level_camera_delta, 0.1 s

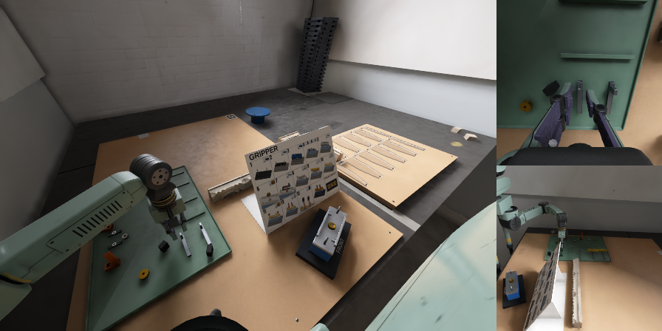R -228 505 307, 0 100 0, 83 0 56, 23. Base. Camera 576, 0 62 79, 100 0 0

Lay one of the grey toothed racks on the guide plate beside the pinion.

R501508500500501500500
